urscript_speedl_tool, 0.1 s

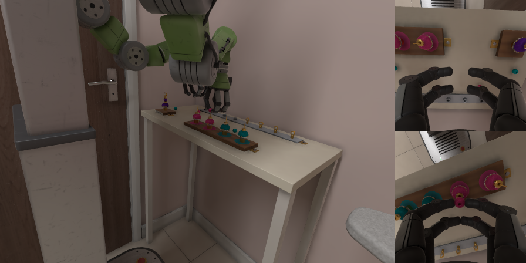R 82 180 768, -1 100 0, -38 0 92, 14, tips 19 -15 131, 18 15 130, -18 7 130, -18 -7 130. L 0 153 929, 0 100 0, -65 0 76, 25, tips 18 20 130, 18 -20 131, -18 -20 131, -18 20 130. Base. Camera 257, 2 32 95, 100 -7 0

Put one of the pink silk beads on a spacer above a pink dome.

speedl(in_tool([0.000, 0.001, 0.043, 0.00, 0.00, 0.00]), a=5) # right
rq_move(255) # right
set_thumb([0.000, 0.000, 0.000]) # right
set_index([0.000, 0.000, 0.000]) # right
set_middle([0.000, 0.000, 0.000]) # right
set_ring([0.000, 0.000, 0.000]) # right
speedl(in_tool([0.000, 0.000, 0.000, 0.00, 0.00, 0.00]), a=5) # left
rq_move(204) # left
set_thumb([0.000, 0.000, 0.000]) # left
set_index([0.000, 0.000, 0.000]) # left
set_middle([0.000, 0.000, 0.000]) # left
set_ring([0.000, 0.000, 0.000]) # left
set_base([0.000, 0.000, 0.00])
